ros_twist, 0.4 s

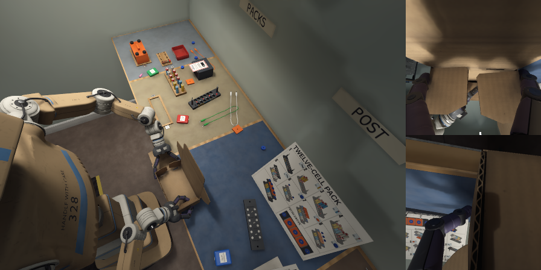R 437 -137 878, 75 2 -66, -9 99 -6, 23, tips 0 -8 145, 0 32 146. L 409 71 868, -2 -79 -61, 100 1 -4, 126, tips 0 77 145, 0 -76 145. Base. Camera 382 -319 1869, 24 44 -86, 90 -43 3

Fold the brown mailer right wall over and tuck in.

right_twist: {linear: {x: -0.002, y: -0.005, z: -0.005}, angular: {x: 0.00, y: 0.00, z: 0.00}}
right_gripper: {position: 0.008}
right_thumb: {thumb_x: 0.000, thumb_y: -0.003, thumb_z: 0.003}
right_index: {index_x: 0.000, index_y: -0.002, index_z: -0.003}
left_twist: {linear: {x: 0.000, y: 0.000, z: 0.000}, angular: {x: 0.00, y: 0.00, z: 0.00}}
left_gripper: {position: 0.120}
left_thumb: {thumb_x: 0.000, thumb_y: -0.024, thumb_z: 0.009}
left_index: {index_x: 0.000, index_y: 0.039, index_z: 0.009}
cmd_vel: {linear: {x: 0.000, y: 0.000}, angular: {z: 0.000}}
